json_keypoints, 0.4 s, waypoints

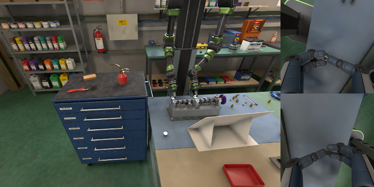R 308 -217 30, -1 1 -100, -98 -22 0, 3, tips 0 -11 129, 12 7 130, -12 11 131. L 308 -10 29, 0 0 -100, 98 21 1, 1, tips 0 8 127, 12 -12 130, -12 -8 130. Base. Camera 1364 -581 802, -83 4 -56, 6 100 -2
{"right": {"points": [308.3, -217.3, 150.1, 318.7, -214.2, 30.0, 296.7, -219.1, 30.1], "thumb": [0.0, -10.6, 128.6], "index": [11.5, 7.3, 130.0], "middle": [-11.5, 10.9, 131.0]}, "left": {"points": [307.6, -10.6, 148.8, 318.6, -7.8, 28.8, 297.8, -12.2, 28.7], "thumb": [0.0, 8.3, 127.5], "index": [11.5, -12.4, 129.8], "middle": [-11.5, -7.9, 129.9]}, "base": [0.0, 0.0, 0.000]}

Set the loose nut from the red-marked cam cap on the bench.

{"right": {"points": [299.9, -214.8, 120.9, 309.3, -213.4, 0.9, 289.6, -216.8, 1.0], "thumb": [0.0, -8.6, 127.6], "index": [11.5, 5.8, 129.5], "middle": [-11.5, 8.4, 129.5]}, "left": {"points": [300.5, -12.8, 121.1, 310.2, -11.9, 1.1, 290.5, -15.2, 1.2], "thumb": [0.0, 6.9, 126.5], "index": [11.5, -10.7, 128.5], "middle": [-11.5, -6.9, 129.1]}, "base": [0.1, 0.4, 0.000]}
